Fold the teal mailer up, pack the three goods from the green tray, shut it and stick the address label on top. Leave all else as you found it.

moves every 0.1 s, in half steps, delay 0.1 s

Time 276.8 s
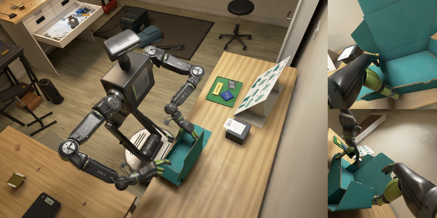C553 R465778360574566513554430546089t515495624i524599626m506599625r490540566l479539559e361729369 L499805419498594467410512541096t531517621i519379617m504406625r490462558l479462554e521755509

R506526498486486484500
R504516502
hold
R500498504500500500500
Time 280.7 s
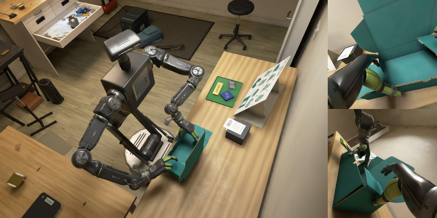C553 R476795372580558517543425550081t514493624i524589626m506588625r490540566l479539559e369744366 L500806419497594467410512541096t540515620i520375615m505406625r490462558l479462554e521755509

R502504498502500498500i500489500m500488500 L500506504
R504502498502500498500i500489500m500488500
R504502498502498498500i500489500m500493500
R502502498502498498500i500494500m500495500e512504496
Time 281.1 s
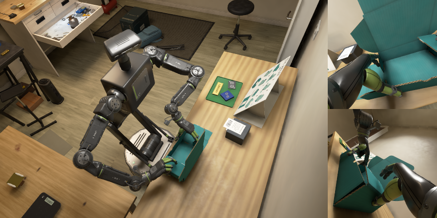C553 R476796371581556518542424549068t515493624i524576626m506574625r490540566l479539559e371745366 L500806419498594467410512541096t540515620i520375614m505406625r490462558l479462554e521755509

R498504500502500498500t500505501i500498499m500499499
R496502500502502496500t500509502i500499499m500497499r500500498l500500499
R496504498t500510501i500498499m500497499
R498502498504500498500t501508501r500500498l500500498
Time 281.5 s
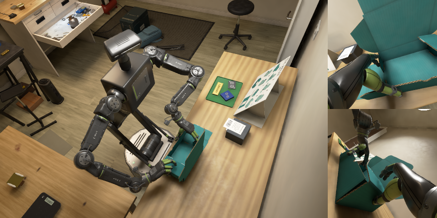C553 R476797370582554518541422548059t514498625i524572625m506571624r490540565l479539558e372746366 L500806419498594467410512541096t540515620i520375614m505406625r490462558l479462554e521755509

R498502500r500500498
R498504500502500498500t501504500i500498500m500499500
R496504500502500498500m500499500
R496502498502500498500m500499500
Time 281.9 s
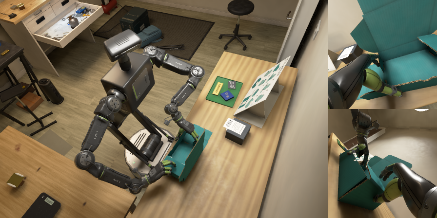C553 R475798370582553519540421547053t514502625i524570625m506570624r490540563l479539557e372747366 L500806419498594467410512541096t540515620i520375614m505406625r490462558l479462554e521755509

R498502498502500498500t501503500i500498500m500498500
R498504500502500498500m500498500
R498504500t501503500i500498500m500497500
R500502504492500506500t501503500i500498500
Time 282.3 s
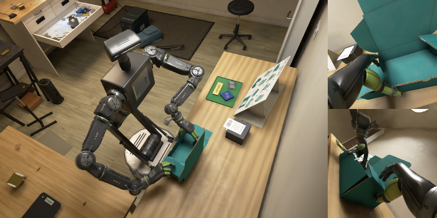C553 R475799369583552520539420545048t514505625i524568625m506568624r490540563l479539557e372748366 L500806419498594467410512541096t540515620i520375614m505406625r490462558l479462554e521755509

R502498508484500514500t501503500i500497500m500497500
R504498508480500516500t501503500
R504498508480500518500t501504500i500497500m500497500
R504498508480500518500t500504500i500497500m500497500
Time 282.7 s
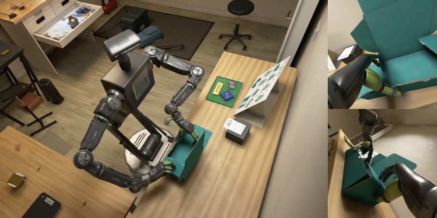C553 R475800370576563512548432555042t515507625i524565625m506564624r490540563l479539557e370743366 L500806419498594467410512541096t540515620i520375614m505406625r490462558l479462554e521755509

R504498508478498518500t500505500i500496500m500497500
R504500508480498516500t500506500i500496500m500496500
R504500508482500516500t500507500i499495500m500496500
R504498508482500516500t500508499i499495499m500495499
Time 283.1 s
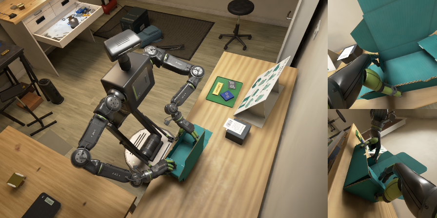C553 R476801371567574502555448565035t515511625i524562625m506559624r490540563l479539557e369740366 L500806419498594467410512541096t540515620i520375614m505406625r490462558l479462554e521755509

R504498508480500516500t501508499i499493499m500495499r500501499l500500499
R504500508480500514500t501508499i500493499m500495500r500501498
R502500506482500514500t501509499i500493499m500495500r500500497l500501498
R502500506484500514500i500494499m500496500r500500497l501501498
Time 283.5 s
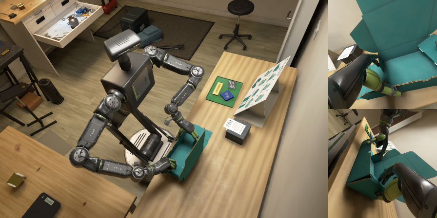C553 R476801371559580492560462571027t515514624i524558625m506554624r490541562l478540556e369739366 L500806419498594467410512541096t540515620i520375614m505406625r490462558l479462554e521755509

R502500506484500514500t500506499l501501498 Lm499501500
R502502506484500514500t500505500m500498500r499501499l500500499 Lm498502500
R502502506482500514500i499496499m500499500 Lm498503500
R502502508482500514500t500504500r500500501l500500501
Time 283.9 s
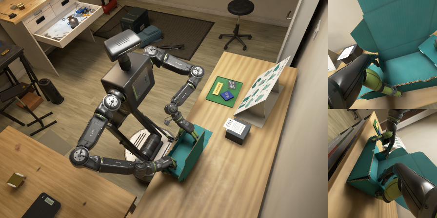C553 R477802371551584482563478574025t515515624i524556625m506552624r490541559l479540554e370738365 L500806419498594467410512541096t540515620i520375614m503407625r490462558l479462554e521755509

R502502506484500514500t499503499
Ri500498499r500500502l501499502 Lm502500500
R500498502496500504500t500502500m500501501r500500502
Rt500501500r500499502l500499502
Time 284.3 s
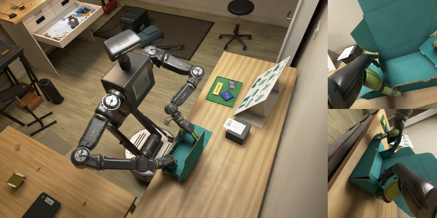C553 R477803372544586474565490576024t515515624i524556625m506552625r490541561l479540556e372738365 L500806419498594467410512541096t540515620i520375614m504408625r490462558l479462554e521755509

Ri499498500r500499502
hold
R500500502l501500501
R502504504496500502500r500500501
R502506504494500506500
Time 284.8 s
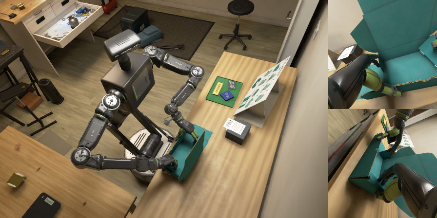C553 R477803372543586473565491576025t515515624i523556626m506553625r490540564l479539558e372738364 L500806419498594467410512541096t540515620i520375614m504408625r490462558l479462554e521755509

R502506506494500506500r500500501l500500501
R504508506492500506500
R504508506492500506500
R504508506492500506500
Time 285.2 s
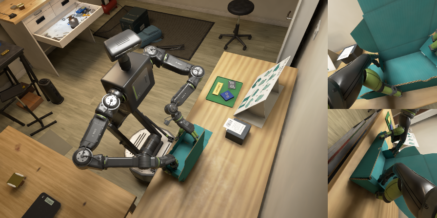C553 R477805372539587469565498576024t515515624i523554625m506553625r490540564l479539558e374739364 L500806419498594467410512541096t540515620i520375614m504408625r490462558l479462554e521755509

R504508506494500506500
R502506504494500504500
hold
hold
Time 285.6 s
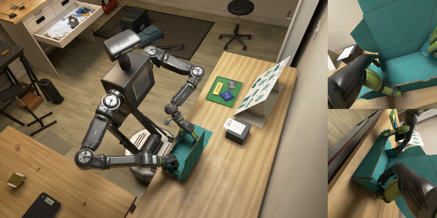C553 R478806372536586465565503576024t515514624i523554625m506553625r490540564l479539559e376740363 L500806419498594467410512541096t540515620i520375614m504408625r490462558l479462554e521755509

R500498502502500500500
R498500500504502498500t501511499i500497499m500496498
R498500498504502496500t502519497i499493497m499493496r500501498l500501498
R496500498504500496500t502519497i499492497m499493496r500500497
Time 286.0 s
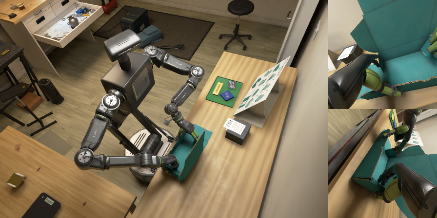C553 R477807372537587467566501575018t514519624i523553625m506551624r490541564l479539558e375739364 L500806419498594467410512541096t540515620i520375614m504408625r490462558l479462554e521755509

R498500500504500496500t502520496i498489497m499490496r500500497l501500497
R500500502506500494500t503518497m500490497r500501498l501500498
R498500502506500494500t503516497i498492498m500489496r500501498
R496500498506500496500t503517496i498492497m498488494l500501499 L500504502m500499500
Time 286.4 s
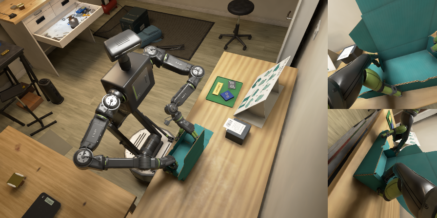C553 R477807371540586470566496575005t514527623i523546624m507547624r490541561l479540555e374739364 L500806419498594467410512541096t540515620i519375614m504408625r490462558l479462554e521755509

R496504496506500496500t503520495i497491496m498487493l500501499 Lt499499500
R496504494506500494500t504521494i497491496m500486492r499500499
R494506492504500496500t504522493m498485491l500500499 Lt498499501
R492510492504500496500t504522493i497489495m497484490 Lt498500501
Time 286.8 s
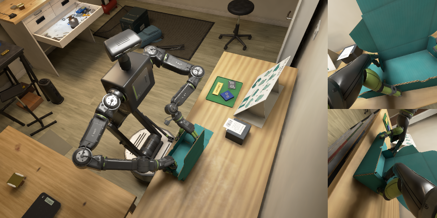C553 R476807371544586474565490576004t514528623i523545624m506548625r490541560l479541554e373739364 L500806419498594467410512541096t539514620i519375614m504407625r490462558l479462554e521755508

R492510492506500496500 Lm499499500
R492512492508502496500t505524492m497482488r500501499 Lt498500500m499498500
R490514492508502496500i495488494l500500499
R490516490508502496500t506525491m497481487r500501499
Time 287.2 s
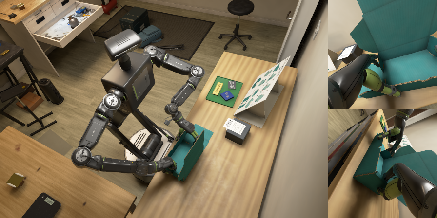C553 R476807371548585478564483575003t513529623i523545624m507548626r490542559l478541553e371739365 L500806419498594467410512541096t536514620i519375614m503406625r490462558l479462554e521755508

R488518490508500496500t506526491i495487494m496480487 Lm501500500
R488518490506500498500t505528489i494486493m497483490r500500499 Lm502501500
Lm503502500
Rt506530488i494485492m497481488l501501499
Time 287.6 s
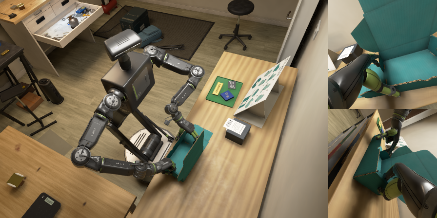C553 R475807370551584482563478574003t512530623i523546624m507549626r490542558l478541553e371739365 L500806419498594467410512541096t536514620i519375614m505406625r490462558l479462554e521755508

R500500500500500500500 L500500500500500500500m501502500
Rt506531487i494484491m497480487r500501499 Lm499500500
Rt506533486l500500499
Lm499499500
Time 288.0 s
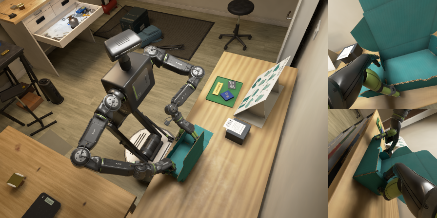C553 R475807370551584482563478574003t513530623i523546624m506549626r490543557l478542552e370739365 L500807418498594467410512541096t536514620i518378616m505408625r490462558l479462554e521755508

Rt506534485i493483491m497479487r500500499
L500496502
R498510500 L500496502500500502500
R496522498502502502500 L500496502
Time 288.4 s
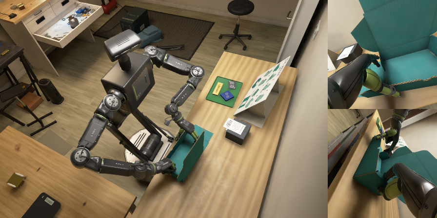C553 R475807370551584482563478574003t512530623i524545624m506549626r490543556l478541551e370739365 L500806419497594467410512541096t536514620i518379616m504407625r490462558l479462554e521755509

R494526498504502500500 L500496502500500502500
R492526496508500498500
R492528496512500496500 L502500500
R492528496514500494500
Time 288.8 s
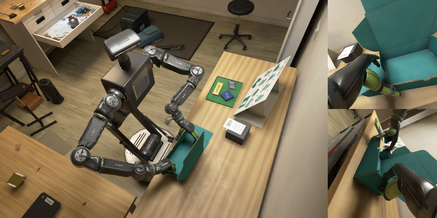C553 R475807370554583484563473573002t511530622i524546624m507549626r490543556l478541551e370740365 L500806419496594467409511541096t536514620i518379616m504407625r490462558l479462554e521755509

R492528494516500490500
R492528496518500490500
R494528496514500494500
hold
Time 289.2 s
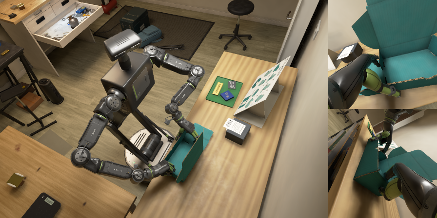C553 R474807369561579493560460570002t510531622i524546624m507550627r490543556l478541551e369741366 L500806419496594467409511541096t536514620i518379616m504407625r490462558l479462554e521755509

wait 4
L502500498
hold
L502500498
hold
hold
R498530502494498508500t509529488i493484491m497479486r500501499
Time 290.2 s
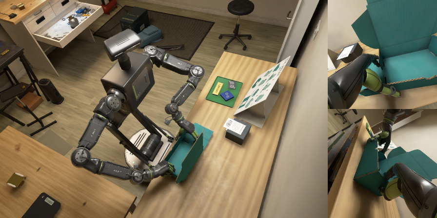C553 R474807369561579493560459569002t510532622i524546624m507550627r490543556l478541551e369742366 L500806419496594467409511541096t536515620i518379616m504407625r490462558l479462554e521755509

R498532502486498516500t508522493i495487494m497482489
R500532502484500518500t507517495i495489495m498484491
R498534498486500516500t507513497i496490495m498486492
R498536496492500512500t507510499i496491496m498487493
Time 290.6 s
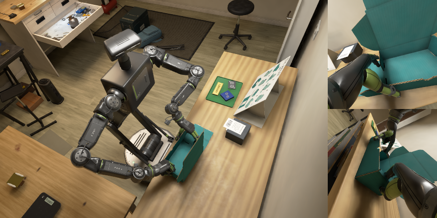C553 R474808369555582485562471573002t509533621i525547625m507551627r490543556l478541551e370740366 L500806419496594467409511541096t536514620i518379616m504407625r490462558l479462554e521755509

R498538496t508509499i496492497
R496534494t507508499m499489494
R494532494t507508499i498493497
R494532494500500504500t507507499m499490495
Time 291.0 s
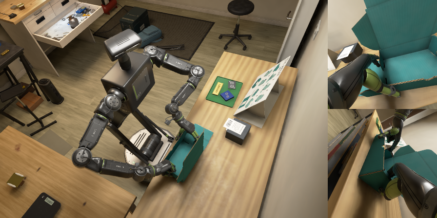C553 R475811369553583483563475574003t509530623i524547625m506550627r490544555l478541551e371741365 L500806419496594467409511541096t536514620i518379616m504407625r490462558l479462554e521755509

hold
R494530494
Rt506507499i499494498
Rt506511498i498492497m498489495r500499501 L500496498
R496530496500500504500t507523492i495487494m497484491r500499502l501500501 L496476504
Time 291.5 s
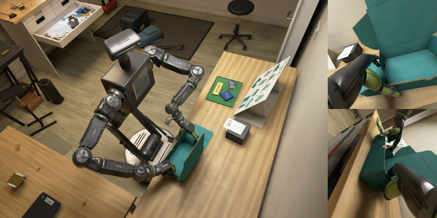C553 R475811369553583483563475574004t510529623i524547625m507550626r490544555l478541551e371742365 L500806419496594467409511541096t536514620i518379616m504407625r490462558l479462554e521755509

R496528498498500506500t508534485i493482490m496478486 L494454510
R496528500498502508500r500499501 L490446510e508468498
R498528500498502506500t509534485i492484491 L488448510502502500500
Ri493483491l500500499 L490468518506514498500
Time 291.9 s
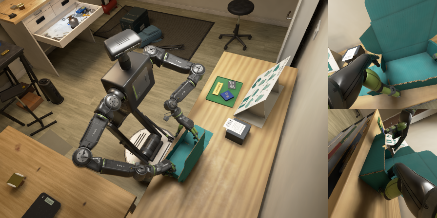C553 R475811370552583481564478574002t510530623i523546624m507549626r490544555l479541551e371741365 L498796421496594467410511541096t536514620i518379616m504407625r490462558l479462554e523749509

L494490528508526494500
L498500532508532492500
L500500532508534494500
L500500530508534494500
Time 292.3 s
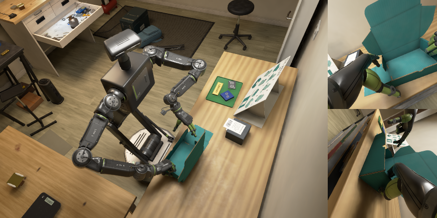C553 R475811370551583480564478574002t510530623i524546624m507549626r490544555l478541551e371741365 L496793428495596473420512559096t536514620i518379616m504407625r490462558l479462554e526746518

L500498528510534494500e513468542
L502498526510534494500
L504498524508532492500
L504496522508532492500
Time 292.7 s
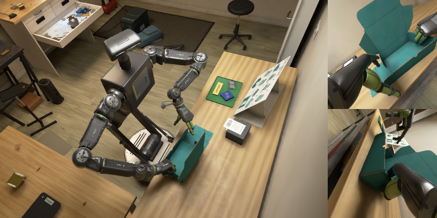C553 R475811370551583480564478574002t510530623i524546624m507549626r490544555l478541551e371741365 L496793435494598481438511578096t536514620i518379616m504407625r490462558l479462554e529740527

L506494522510534494500
L506496520510534494500
L508496518508532494500e502466526
L508494514508532494500
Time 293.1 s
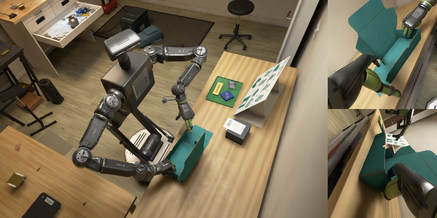C553 R475811370551583480564479574002t510530623i524546624m507549626r490544555l478541551e371741365 L497792440496599489461508592096t536514620i518379616m504407625r490462558l479462554e530733534

L508494514510534494500
L506494512510534492500
L506494510508530494500
L504496504504518496500
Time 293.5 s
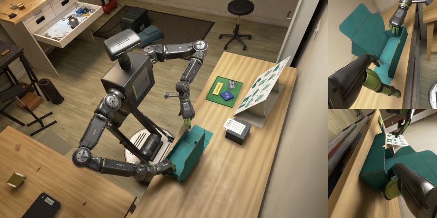C553 R475811370551583480564479574002t510530623i524546624m507549626r490544555l478541551e371741365 L499791444499600496483504598096t536514620i518379616m504407625r490462558l479462554e530728536

hold
hold
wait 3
L500500496
hold
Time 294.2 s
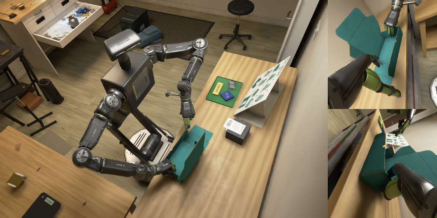C553 R475811370551583480564479574002t510530623i524546624m507549626r490544555l478541551e371741365 L499791444500600498490502600096t536514620i518379616m504407625r490462558l479462554e529726537

hold
hold
Lt489487504i507493495m500514500
Lt487479506i507494496m499511502
Lt490465505i506493495m499516497
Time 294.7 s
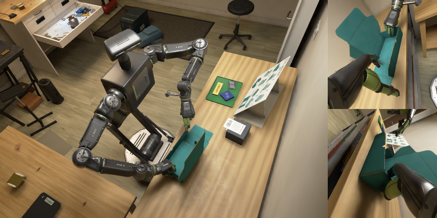C553 R475811370551583480564479574002t510530623i524546624m507549626r490544555l478541551e371741365 L499791444500600498490502599093t527504624i523374613m504417626r490462558l479462554e529726537

Lt498459500i503491492m500516496
Lt500457494i502491492m501516496
Lt501460486i501490491m501515494
Lt502463480i501490490m501514493
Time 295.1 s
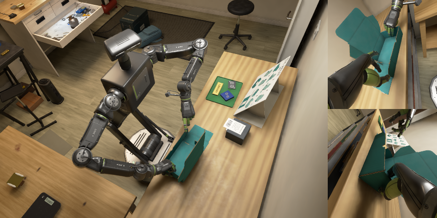C553 R475811370551583480564479574002t510530623i524546624m507549626r490544555l478541551e371741365 L499791444500600498490502599045t524459623i526365606m504433622r490462558l479462554e529726537

Lt504468475m500514493
Lt504476474m500513491
Lt502486481m500512491
Lm501511490
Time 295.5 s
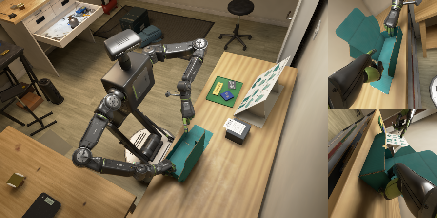C553 R475811370551583480564479574002t510530623i524546624m507549626r490544555l478541551e371741365 L499791444500600498490502599000t528419591i527357597m505453610r490462558l479462554e529726537

Lm500510490
L506498496m500509489
L534486488502502502500m500508489
L564474479m500507488e498472506
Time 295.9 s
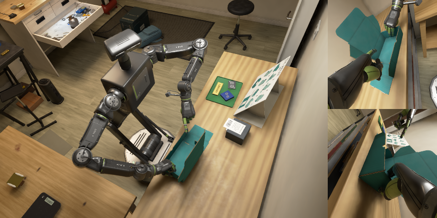C553 R475811370551583480564479574002t510530623i524546624m507549626r490544555l478541551e371741365 L500790444500600498491502600000t528417587i527357597m505464598r490462558l479462554e529726537

L578476471500502500500m500506488e498476500
L580488469m500504489e500494492
L574496475m500502491e500502490
L568500481m500500493e500506492
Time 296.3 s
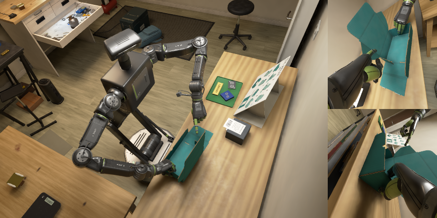C553 R475811370551583480564479574002t510530623i524546624m507549626r490544555l478541551e371741365 L519786438500600498492502600000t528417587i527357597m505471582r490462558l479462554e529722536

L562502479m500499495e500508486
L560502475m500498496
R496526498502498504500 L556504465500500500500m500498496
L549504461i497500499m500498496
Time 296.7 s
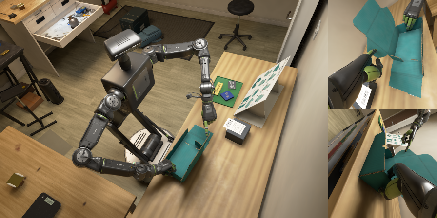C553 R475811370551584480564479574002t510530623i524546624m507549626r490544555l478541551e371741365 L532787432500600498492502600000t528417587i529357598m505469575r490462558l479462554e529725531

L528502472i495499498m500497496
Li494497496m500497496
Li494496495m500497496
L496500504i496497497m500497496
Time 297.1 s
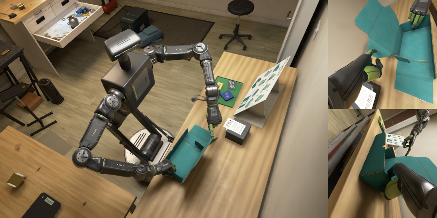C553 R475811370551584480563479574002t510530623i524546624m507549626r490544555l478541551e371741365 L536787429500600498492502600000t528417587i524357596m505466570r490462558l479462554e529727528

L468500528i499500500m500497496
L437500553i503502503m500497497e499474554
L421504565i507504505m500497497e497474558
L423506561i505501502m500497498e497488554
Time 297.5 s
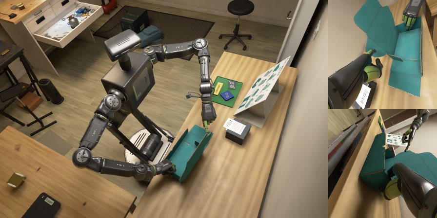C553 R475811370551584480563479574002t510530623i524546624m507549626r490544555l478541551e371741365 L524788439500600498492502600000t528417587i526357598m505462565r490462558l479462554e529723538

L452504535i501500500
Li499499498
hold
Li499499499
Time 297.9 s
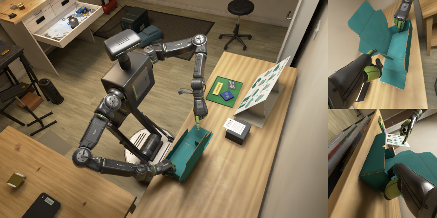C553 R475811370551584480563479574002t510530623i524546624m507549626r490544555l478541551e371741365 L518788444500600498492502600000t528417587i527357597m505460564r490462558l479462554e529722542

L502504498502502500500
L512524502510510500500
L524548504518520500500
L530558502520526500500
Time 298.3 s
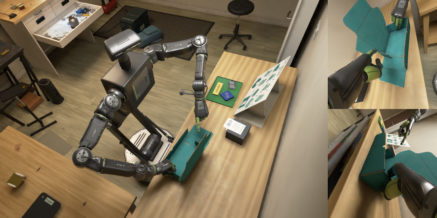C553 R475811370551584480563479574002t510530623i524546624m507549626r490544555l478541551e371741365 L520792445500600503497497600000t528417587i527356597m505460564r490462558l479462554e529723541

L530558494522526500500
L526562478524524498500
L517564462522518496500
L482542464514500498500e493508436
